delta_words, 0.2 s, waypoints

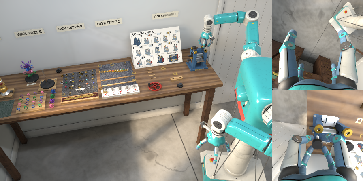R 492 1055 1679, 0 100 2, -89 -1 45, 35, tips 0 -24 123, 24 0 123, 0 24 123, -24 0 123. L 324 1025 691, -1 100 0, 13 0 99, 126, tips 0 73 123, 73 0 123, 0 -73 123, -73 0 123. Base. Camera 1252, -3 67 74, 100 5 0

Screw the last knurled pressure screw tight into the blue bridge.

R away 1 cw 1 close 6t500504500i496500500m500495500r506500500 L right 0 B500500500
